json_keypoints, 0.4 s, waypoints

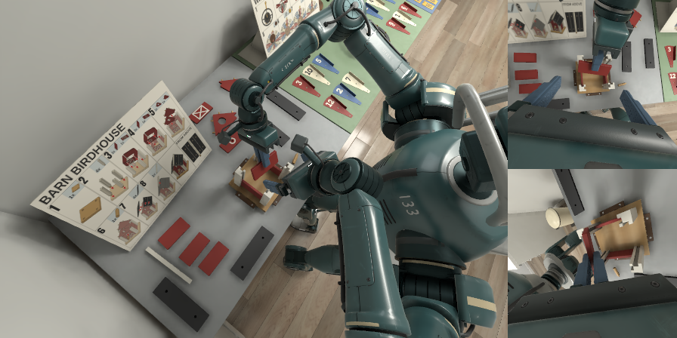R 413 -41 195, -38 31 -87, 73 -48 -49, 7. L 358 13 291, 39 -33 -86, -65 -76 0, 110. Base. Camera 443 249 819, -1 -38 -92, -97 -21 10
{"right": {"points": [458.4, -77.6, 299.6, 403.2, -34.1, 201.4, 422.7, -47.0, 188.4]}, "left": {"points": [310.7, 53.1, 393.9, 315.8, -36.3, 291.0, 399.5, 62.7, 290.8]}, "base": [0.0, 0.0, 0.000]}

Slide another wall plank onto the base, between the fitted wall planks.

{"right": {"points": [451.5, -74.3, 304.7, 429.0, -59.3, 187.4, 446.6, -68.3, 184.5]}, "left": {"points": [310.6, 53.0, 393.6, 315.7, -36.3, 290.6, 399.4, 62.6, 290.5]}}
